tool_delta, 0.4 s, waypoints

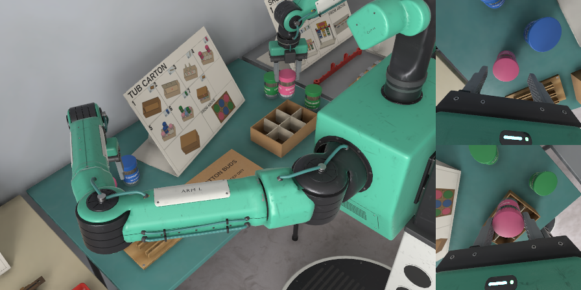R 163 859 1219, 0 100 0, 100 0 6, 54. L -371 919 875, 1 100 0, 99 -1 11, 78. Base. Camera 1028, -4 68 73, 100 7 0

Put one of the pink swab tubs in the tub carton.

R480514526500499504495 L500499500500500500500 B500500500
